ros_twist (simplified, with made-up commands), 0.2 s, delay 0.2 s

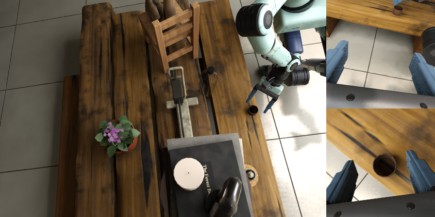R 293 -318 71, 45 -43 -78, -69 -72 0, 75. L 356 70 162, 5 -91 -42, -100 -5 0, 94. Camera 651 -656 1100, -36 -8 -93, 10 99 -12

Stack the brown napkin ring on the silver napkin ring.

right_twist: {linear: {x: 0.000, y: 0.000, z: 0.000}, angular: {x: 0.00, y: 0.00, z: 0.00}}
right_gripper: {position: 0.075}
left_twist: {linear: {x: 0.000, y: 0.000, z: 0.000}, angular: {x: 0.00, y: 0.00, z: 0.00}}
left_gripper: {position: 0.094}
